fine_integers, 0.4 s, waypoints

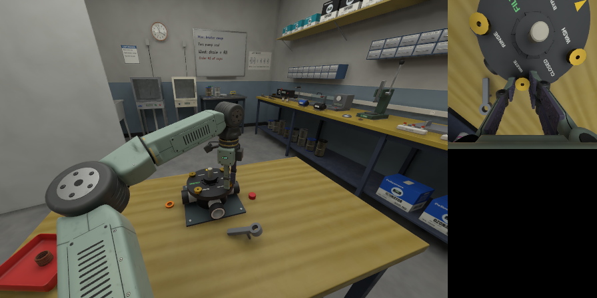R 643 -272 117, 0 0 -100, 71 -70 0, 25. Base. Camera 238 -43 468, 80 -42 -43, -46 -89 0
64349,-27195,11735,28928,12135,-7,2512,0,0,0

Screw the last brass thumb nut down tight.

64351,-27200,11740,31323,-2068,-32,1932,-6,18,0
